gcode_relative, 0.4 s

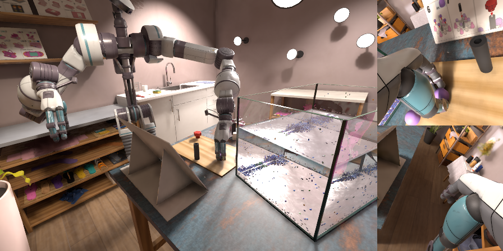R 447 -362 252, 0 0 -100, 100 0 0, 119, tips 21 -14 152, 30 130 154, 6 130 155. L 663 263 34, 0 0 -100, -76 65 0, 24, tips 21 -36 153, 30 -81 155, 6 -80 154. Camera 1262 -199 470, -84 42 -34, 47 88 -7

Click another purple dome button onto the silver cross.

T2 G91 G1 X-11.6 Y23.1 Z60.7 A0.0 B0.0 C-0.5 S9.6
